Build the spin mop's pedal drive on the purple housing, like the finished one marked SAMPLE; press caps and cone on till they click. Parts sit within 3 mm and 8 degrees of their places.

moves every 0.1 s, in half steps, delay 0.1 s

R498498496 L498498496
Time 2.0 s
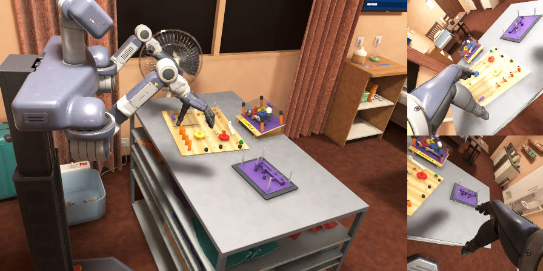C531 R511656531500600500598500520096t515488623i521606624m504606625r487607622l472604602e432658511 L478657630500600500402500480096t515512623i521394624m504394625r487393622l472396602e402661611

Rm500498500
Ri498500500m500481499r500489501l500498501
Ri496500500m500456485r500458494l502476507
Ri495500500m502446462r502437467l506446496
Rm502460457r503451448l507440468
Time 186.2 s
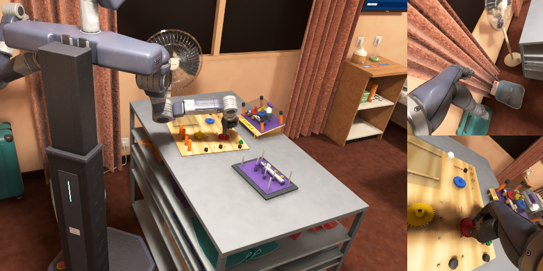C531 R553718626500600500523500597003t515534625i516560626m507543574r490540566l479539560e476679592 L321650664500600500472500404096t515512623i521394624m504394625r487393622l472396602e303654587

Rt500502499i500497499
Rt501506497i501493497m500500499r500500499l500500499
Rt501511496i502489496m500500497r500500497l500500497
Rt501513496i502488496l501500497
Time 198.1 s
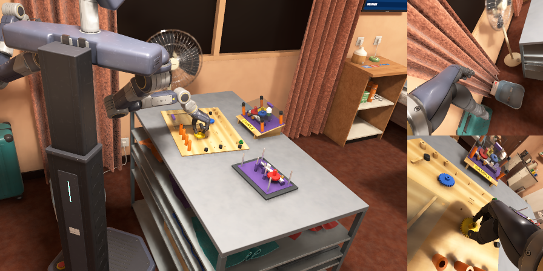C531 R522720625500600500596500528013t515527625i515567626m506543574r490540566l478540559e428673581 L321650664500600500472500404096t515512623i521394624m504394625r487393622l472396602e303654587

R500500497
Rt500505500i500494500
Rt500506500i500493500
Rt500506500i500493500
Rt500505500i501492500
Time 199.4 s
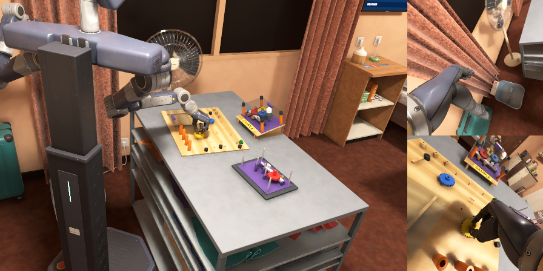C531 R522720625500600500596500528001t514534624i516557626m506544569r490540561l479540555e428673581 L321650664500600500472500404096t515512623i521394624m504394625r487393622l472396602e303654587

Rm500500497r500501497l501501498
hold
Rm500500497r500501497l500501498
hold
R503500498m500500497r500501498l500501498
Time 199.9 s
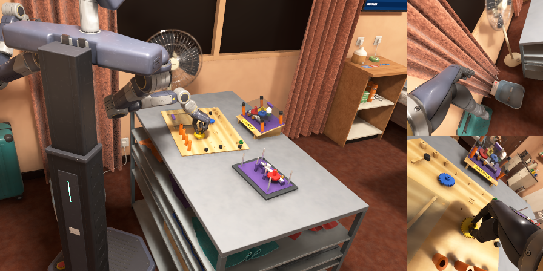C531 R522720625500600500596500528001t515534624i516557626m507544565r490541557l479541552e428673581 L321650664500600500472500404096t515512623i521394624m504394625r487393622l472396602e303654587

hold
hold
Rm500501499r499502499
hold
R504484495
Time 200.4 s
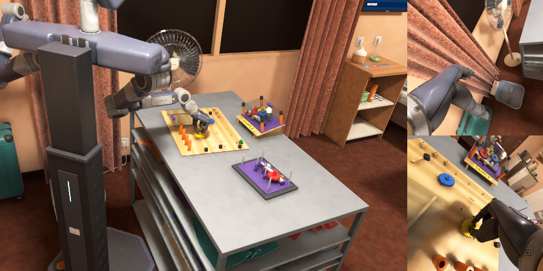C531 R522720625500600500596500528002t515534624i516557626m507545563r490543556l479542551e429673581 L321650664500600500472500404096t515512623i521394624m504394625r487393622l472396602e303654587

R509458488e497486517
R526446471500502500500
R550456443500504500500
R567468426500504500500
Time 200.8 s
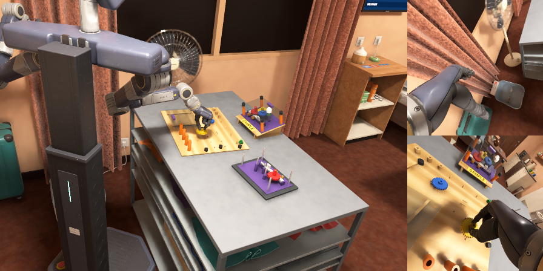C531 R528711619500600500596500526002t515534624i516557626m507545563r490543556l478542551e431672585 L321650664500600500472500404096t515512623i521394624m504394625r487393622l472396602e303654587

R572476420500504500500
R572480420501504502500
R572480420502506499500
R572480420502506499500e576514526
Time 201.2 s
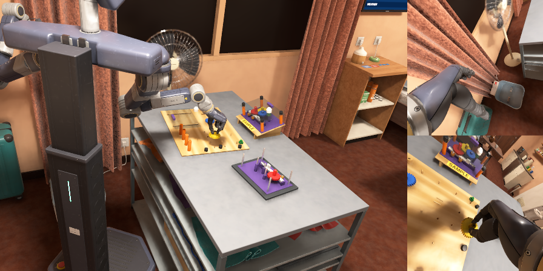C531 R543706602500600500597500523002t515534624i516557626m507545563r490543556l478542551e445676589 L321650664500600500472500404096t515512623i521394624m504394625r487393622l472396602e303654587

R572480420500506500500e585508527
R572480420500506500500e591506523
R571480418e596502516
R571480418500504500500e599496514
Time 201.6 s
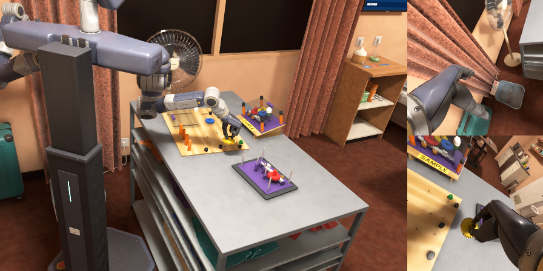C531 R559702585500600500598500520002t515534624i516557626m507545563r490543556l478542551e465677595 L321650664500600500472500404096t515512623i521394624m504394625r487393622l472396602e303654587

R572480420500506500500e602488510
R572482420502506499500e602484504
R573484417500506497500t503511497e604480496
R573486417499506498500
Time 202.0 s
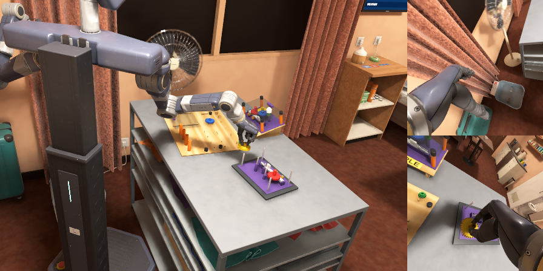C531 R574698568499600500599500516002t515534624i516557626m507545563r490543556l478542551e488674596 L321650664500600500472500404096t515512623i521394624m504394625r487393622l472396602e303654587

R571486418499506498500
R570494419502506499500
R566504424502506499500
R552518442
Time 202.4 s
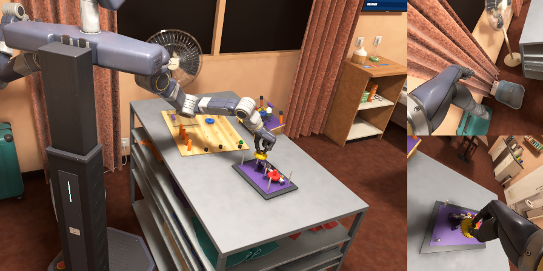C531 R590697551499600501599501512002t516534624i516557626m507545563r490543556l478542551e508669589 L321650664500600500472500404096t515512623i521394624m504394625r487393622l472396602e303654587

R526534468499502498500e517500483
R509532488
R500516497
hold
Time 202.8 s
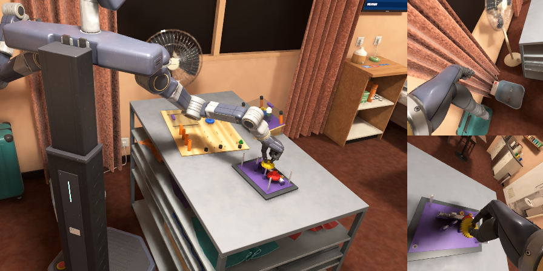C531 R594703546500600500599500511002t516534624i516557626m507545563r490543556l478542551e510669586 L321650664500600500472500404096t515512623i521394624m504394625r487393622l472396602e303654587

R497500500
hold
hold
hold
hold
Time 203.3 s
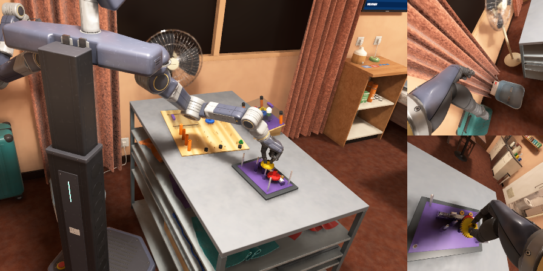C531 R593703547500600500599500511002t516534624i516557626m507545563r490543556l478542551e510670586 L321650664500600500472500404096t515512623i521394624m504394625r487393622l472396602e303654587

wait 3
R500502497
R500506497
R500510497
R499510498
R499510498
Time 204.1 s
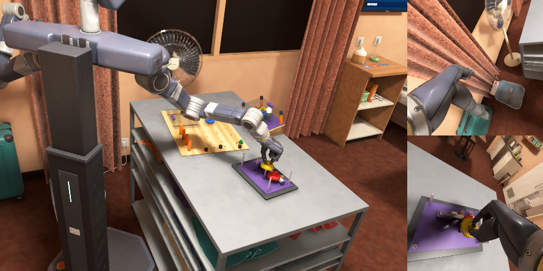C531 R593704546500600500599500511002t516534624i516557626m507545563r490543556l478542551e509670586 L321650664500600500472500404096t515512623i521394624m504394625r487393622l472396602e303654587

R502510499
R502506499
R499502498
hold
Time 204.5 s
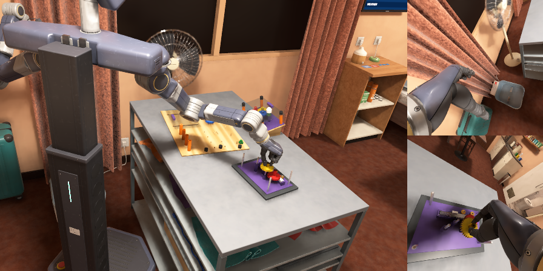C531 R594706547500600500599500511002t516534624i516557626m507545563r490543556l478542551e509671586 L321650664500600500472500404096t515512623i521394624m504394625r487393622l472396602e303654587

hold
hold
hold
hold
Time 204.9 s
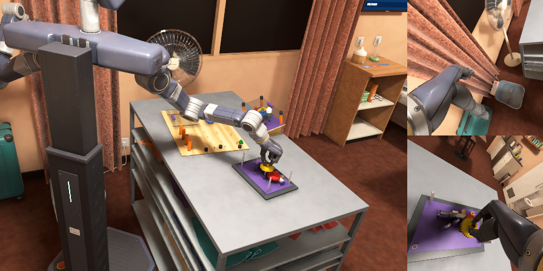C531 R593706547500600500599500511002t516534624i516557626m507545563r490543556l478542551e509671586 L321650664500600500472500404096t515512623i521394624m504394625r487393622l472396602e303654587

R499500498
hold
hold
R498514497
R498528497
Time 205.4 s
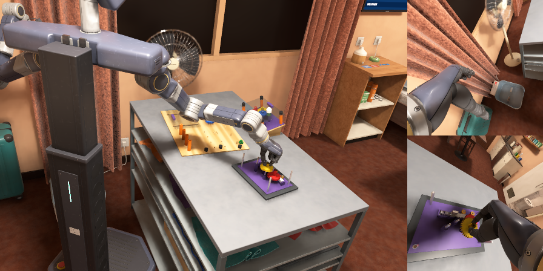C531 R593707547500600500599500511002t516534624i516557626m507545563r490543556l478542551e508671585 L321650664500600500472500404096t515512623i521394624m504394625r487393622l472396602e303654587

R499530498
R500524497
R500514497
hold
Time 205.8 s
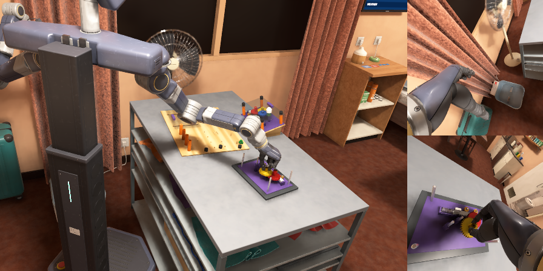C531 R593713546500600500599500511002t516534624i516557626m507545563r490543556l478542551e507673584 L321650664500600500472500404096t515512623i521394624m504394625r487393622l472396602e303654587

R499500498
hold
Rt501511497i502490497
Rt501505499i501495499
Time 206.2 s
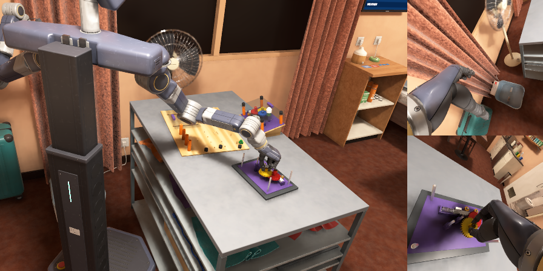C531 R593713547500600500599500511002t516534624i516558626m507545563r490543556l478542551e507674584 L321650664500600500472500404096t515512623i521394624m504394625r487393622l472396602e303654587

Rt500499500i499500500
Rt500498500i499501500
Rt500497500i499503500
Rt501497500i500504500
